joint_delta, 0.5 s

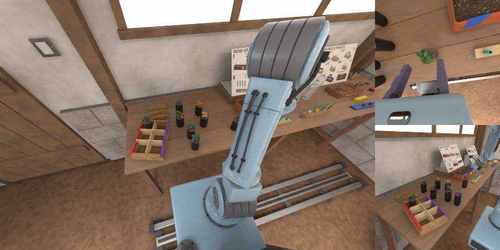R joints 10 18 -46 128 60 48 56, 404 -272 155, 55 1 -83, 0 -100 -1, 56. Torso joints 451. Camera 14 167 633, 62 -15 -77, -23 -97 0

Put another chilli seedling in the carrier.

R531569544519629499382508
